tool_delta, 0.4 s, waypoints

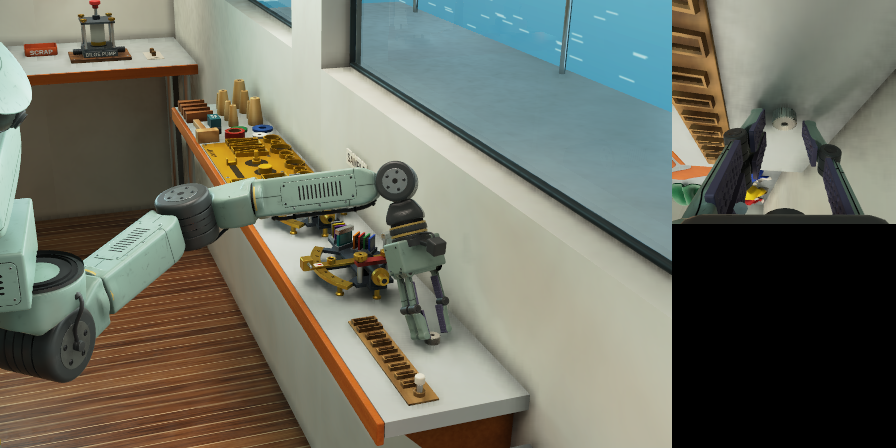R 165 745 1356, 24 88 -42, 87 0 49, 38. Base. Camera 776, 0 38 92, 100 -1 0

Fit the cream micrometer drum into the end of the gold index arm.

R500500502500500500500 B500500500
